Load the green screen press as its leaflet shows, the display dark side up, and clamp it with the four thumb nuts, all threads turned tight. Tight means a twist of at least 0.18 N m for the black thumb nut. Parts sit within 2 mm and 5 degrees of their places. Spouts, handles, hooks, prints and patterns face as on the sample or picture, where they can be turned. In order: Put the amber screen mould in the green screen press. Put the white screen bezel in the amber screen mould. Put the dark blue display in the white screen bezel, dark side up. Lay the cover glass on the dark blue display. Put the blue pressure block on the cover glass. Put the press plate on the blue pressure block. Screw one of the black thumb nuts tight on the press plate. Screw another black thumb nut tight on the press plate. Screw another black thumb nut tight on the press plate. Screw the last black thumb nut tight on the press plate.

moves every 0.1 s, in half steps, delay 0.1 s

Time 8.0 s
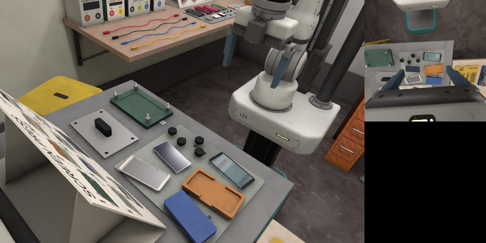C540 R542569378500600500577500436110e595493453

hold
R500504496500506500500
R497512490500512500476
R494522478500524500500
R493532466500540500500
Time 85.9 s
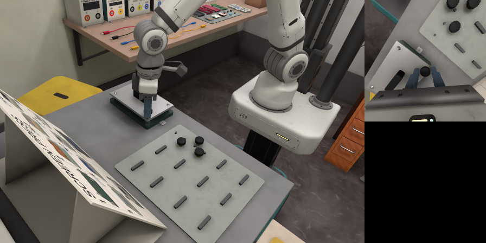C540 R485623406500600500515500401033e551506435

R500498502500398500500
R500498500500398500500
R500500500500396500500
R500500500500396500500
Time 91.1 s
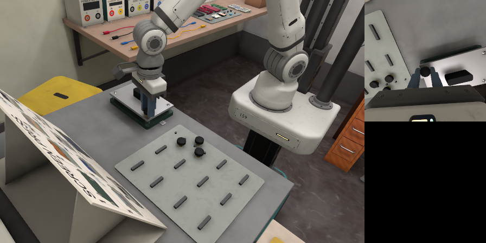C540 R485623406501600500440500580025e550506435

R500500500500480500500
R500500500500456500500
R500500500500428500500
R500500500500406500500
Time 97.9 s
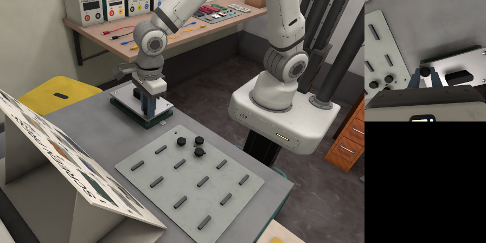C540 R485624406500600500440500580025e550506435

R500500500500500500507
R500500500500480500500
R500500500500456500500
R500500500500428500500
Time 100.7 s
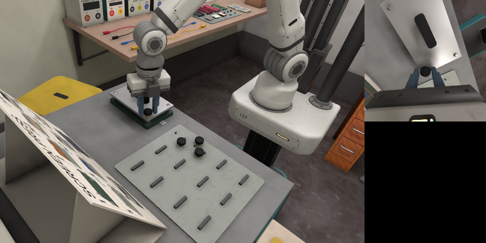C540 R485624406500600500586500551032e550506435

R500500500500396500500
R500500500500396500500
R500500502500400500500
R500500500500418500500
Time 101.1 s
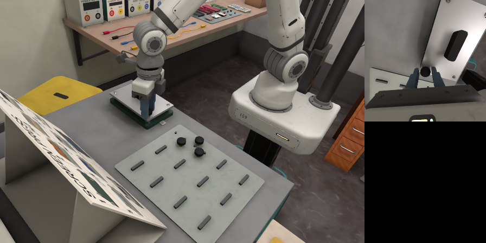C540 R485624406500600500525500597032e550506435

R500500500500442500486
R500500500500470500500
R500498500500496500500
R500498500500524500500
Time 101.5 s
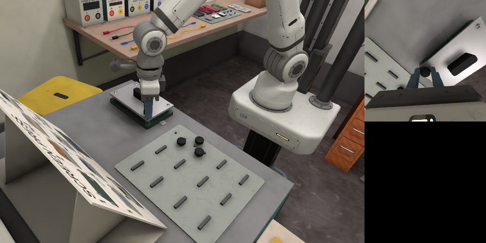C540 R485624406500600500480500598026e550506435

R500498500500550500500
R500498500500578500493
R500498500500600500500
R500500500500608500500
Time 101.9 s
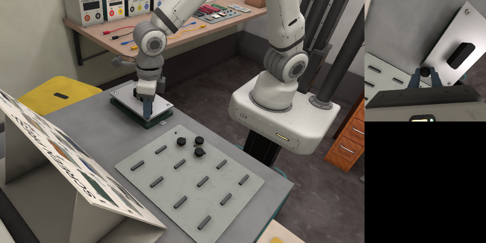C540 R485624406501600500515500599025e550506435

R500500500500610500500
R500500500500610502500
R500500500500610502500
R500500500500610500500
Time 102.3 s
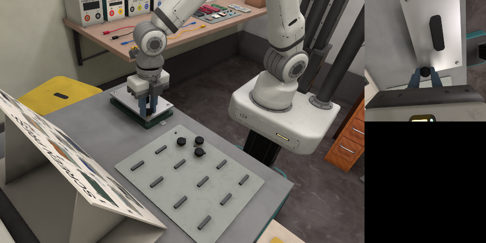C540 R485624406500600500583500556025e550506435

R500500500500610500500
R500500500500610500500
R500500500500610500500
R500500500500610500500
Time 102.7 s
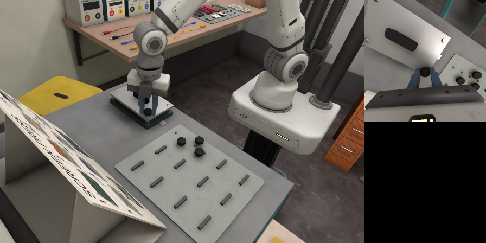C540 R485624406500600500597500477025e550506435

R500500500500610500500
R500500500500610500500
R500500500500610500500
R500500500500610500500
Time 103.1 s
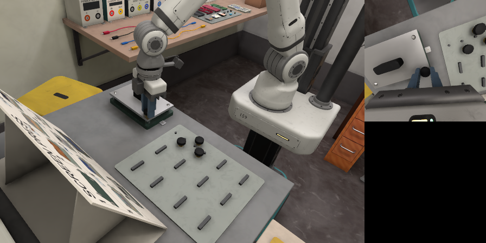C540 R485624406500600500548500412025e550506435

R498500500500610500500
R498500500500610500500
R498500500500610500500
R498500500500612500500
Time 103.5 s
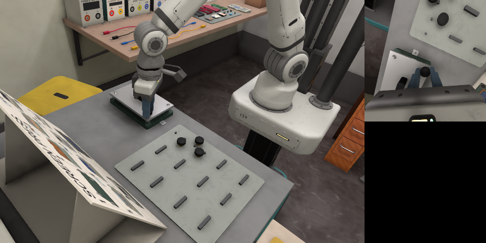C540 R485624406500600500468500405025e550506435

R500500500500608500500
R500500500500458500500
hold
hold
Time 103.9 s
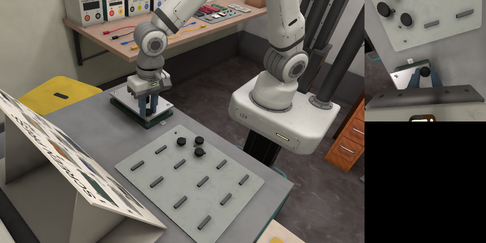C540 R485624406500600500429500430025e550506435

hold
hold
R500500500500506500490
R500500500500514500500
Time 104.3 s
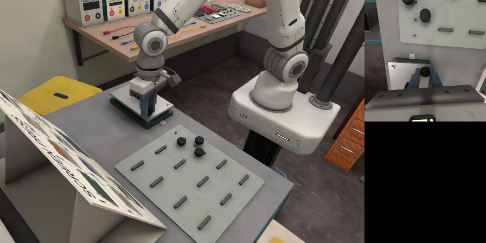C540 R485624406500600500447500415025e550506435

R500500500500518500500
R500500500500518500500
hold
hold
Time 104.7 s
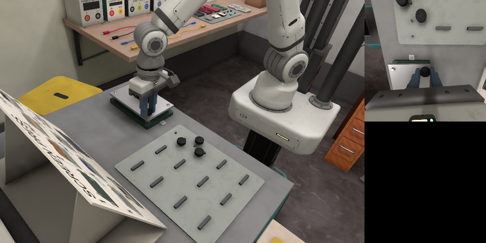C540 R485624406500600500440500420025e550506435

R500498500500504500510
hold
R500496500
R500496500
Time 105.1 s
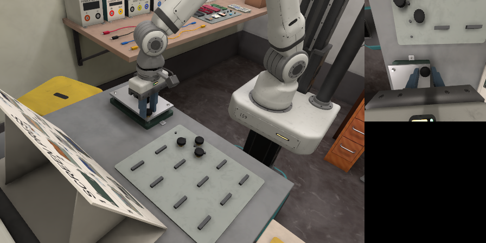C540 R485624406500600500438500421035e550506435

R500494500
R500490500
R500484500
R502480500
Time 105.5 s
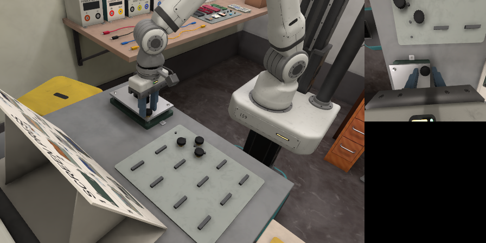C540 R485622406500600500438500422035e551506435

R504480498500492500500
R508480495500482500503
R513484491500468500500
R519490486500452500500
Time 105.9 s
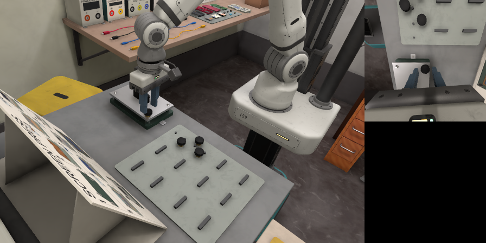C540 R486618405500600500443500418035e554504436

R526496480500436500500
R530498475500426500500
R534502473500418500500
R536506473500414500500
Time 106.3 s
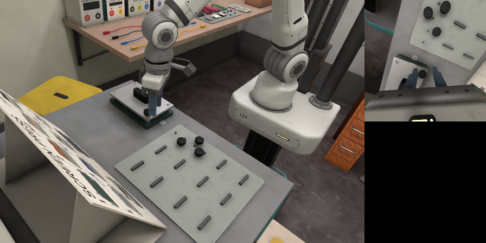C540 R491617401500600500485500401038e557503435

R536510473500412500500
R538512473500410498500
R536514473500410498500
R536516473500410500500
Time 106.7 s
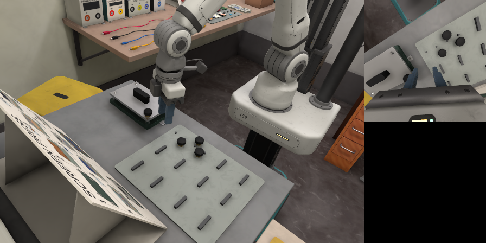C540 R499619395500600500550500413038e560502433

R536518473500414500500
R534518475500418500500
R528516479500430500500
R523514482500442500500
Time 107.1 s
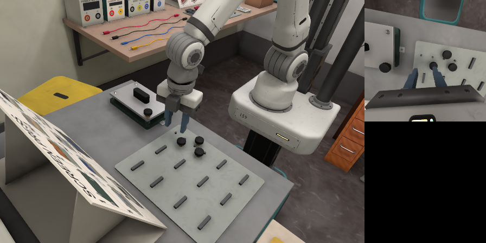C540 R507623389500600500592500461038e562502431

R517512486500456500500
R511510491500470500500
R508504495500482500500
R504502498500492500500
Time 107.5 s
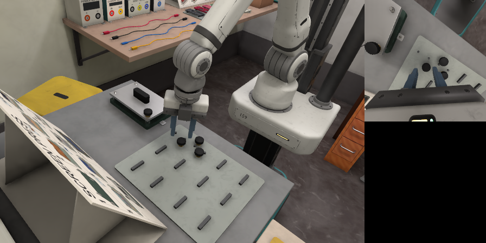C540 R511626386500600500600500495038e563502429

hold
hold
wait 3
R500504500
R500510500
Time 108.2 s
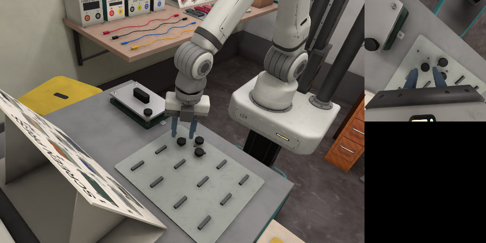C540 R511626386500600500600500499038e563502428

R500518500
R500520500
R500520500
R500518502
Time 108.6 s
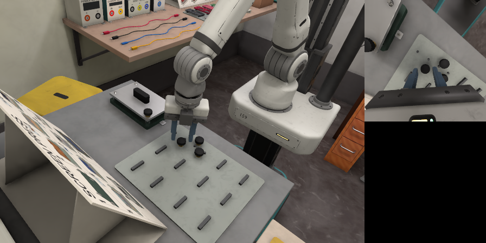C540 R511629386500600500600500499038e561503427

R500512502
R500508500
hold
hold
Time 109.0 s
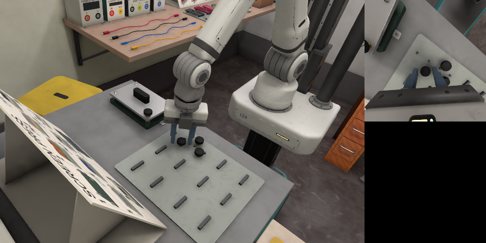C540 R511632386500600500600500499038e559504426

R500500500500500500481
hold
hold
hold
hold
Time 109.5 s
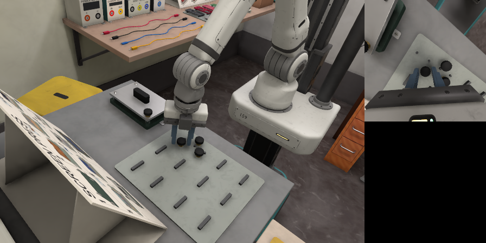C540 R511632386500600500600500499028e559505425

hold
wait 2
R502494500
R502490500
R500484500
